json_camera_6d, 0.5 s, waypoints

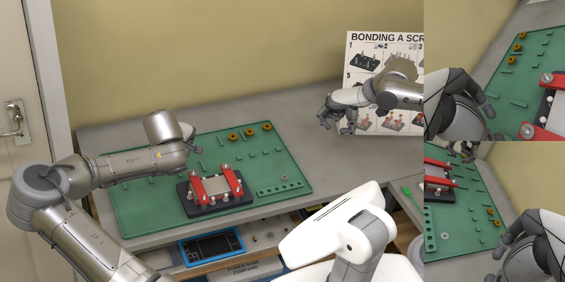R 322 -28 1571, -5 72 69, -90 -34 28, 11, tips 16 31 122, 18 70 124, 7 47 80, -11 43 71. L -72 49 1553, -5 71 71, -29 67 -69, 11, tips 17 -32 122, 18 -71 124, 7 -47 80, -11 -43 71. Base. Camera 2049, 5 -72 -69
{"right": {"position": [0.322, -0.028, 1.571], "rotation": [-0.436, 0.607, -0.665, -0.898, -0.337, 0.282], "gripper": 0.011, "thumb": [0.016, 0.031, 0.122], "index": [0.018, 0.070, 0.124], "middle": [0.007, 0.047, 0.080], "ring": [-0.011, 0.043, 0.071]}, "left": {"position": [-0.072, 0.049, 1.553], "rotation": [0.955, 0.238, -0.177, -0.293, 0.666, -0.686], "gripper": 0.011, "thumb": [0.017, -0.032, 0.122], "index": [0.018, -0.071, 0.124], "middle": [0.007, -0.047, 0.080], "ring": [-0.011, -0.043, 0.071]}, "base": [0.000, 0.000, 0.000]}

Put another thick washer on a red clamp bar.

{"right": {"position": [0.322, -0.029, 1.570], "rotation": [-0.437, 0.607, -0.664, -0.898, -0.337, 0.282], "gripper": 0.011, "thumb": [0.016, 0.032, 0.122], "index": [0.018, 0.070, 0.124], "middle": [0.006, 0.047, 0.080], "ring": [-0.011, 0.043, 0.071]}, "left": {"position": [-0.246, 0.057, 1.550], "rotation": [0.982, 0.166, -0.094, -0.184, 0.689, -0.701], "gripper": 0.011, "thumb": [0.016, -0.032, 0.122], "index": [0.018, -0.070, 0.124], "middle": [0.007, -0.047, 0.080], "ring": [-0.011, -0.043, 0.071]}, "base": [0.000, 0.000, 0.000]}
